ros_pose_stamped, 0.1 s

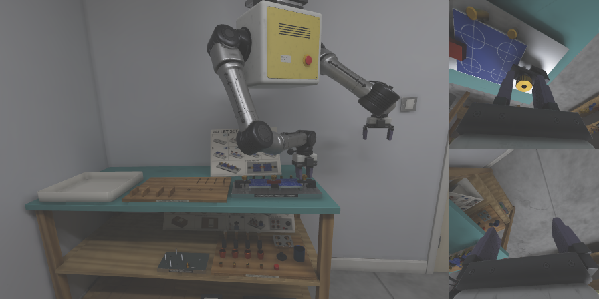R -119 -560 1037, 1 0 -100, -76 -65 -1, 94. L -51 -112 900, 0 0 -100, -32 -95 0, 36. Base. Camera -714 638 1228, 87 -45 -20, -47 -88 -4
right_pose: {position: {x: -0.1192, y: -0.5599, z: 1.0373}, orientation: {x: -0.908, y: 0.419, z: -0.002, w: 0.002}}
right_gripper: {position: 0.0940}
left_pose: {position: {x: -0.0515, y: -0.1122, z: 0.9001}, orientation: {x: 0.987, y: -0.160, z: -0.001, w: 0.000}}
left_gripper: {position: 0.0360}
base: {forward: 0.0000, left: 0.0000, turn_left: 0.000}

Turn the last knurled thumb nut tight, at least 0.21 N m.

right_pose: {position: {x: -0.1194, y: -0.5599, z: 1.0372}, orientation: {x: -0.907, y: 0.420, z: -0.001, w: 0.003}}
left_pose: {position: {x: -0.0525, y: -0.1123, z: 0.9001}, orientation: {x: 0.997, y: 0.079, z: -0.001, w: 0.001}}
left_gripper: {position: 0.0000}
base: {forward: 0.0001, left: 0.0000, turn_left: 0.000}
